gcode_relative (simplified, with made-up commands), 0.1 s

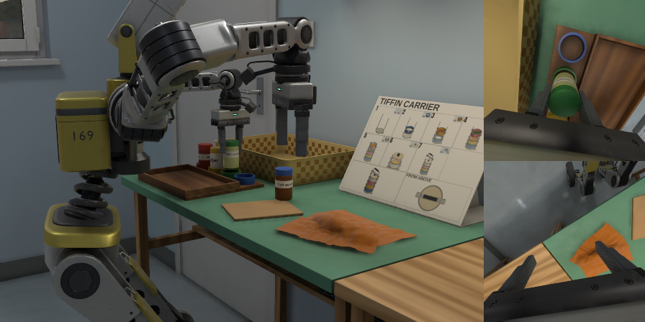R 325 -334 237, 0 0 -100, 0 100 0, 110. L 353 346 105, 0 0 -100, -94 -35 0, 46. Base. Camera -35 -1438 446, 23 95 -20, 97 -23 -1

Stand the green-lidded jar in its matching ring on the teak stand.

T2 G91 G1 X0.0 Y0.0 Z-8.4 A0.0 B0.0 C0.0 S36.4
